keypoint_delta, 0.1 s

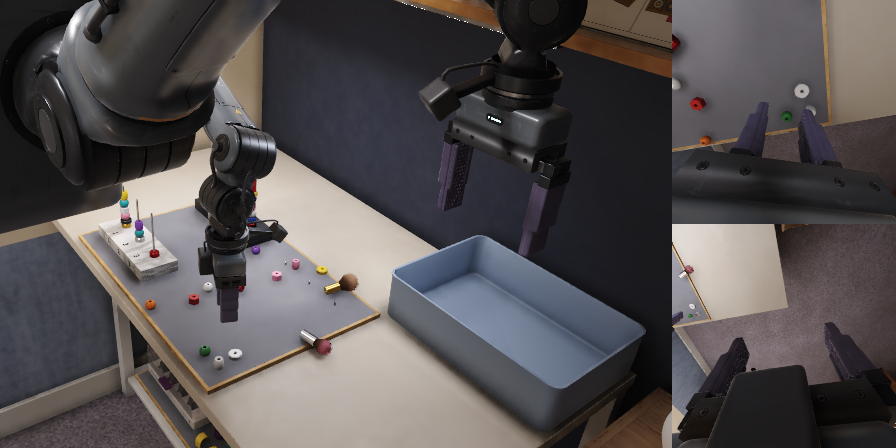R 176 306 573, 0 100 0, 63 0 -78, 94. L -134 691 911, -1 100 1, 27 1 -96, 38. Base. Camera 792, 4 49 87, 100 -7 0

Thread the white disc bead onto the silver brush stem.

R500500500500500500500501500 L513531482504499498500500497 B500500500
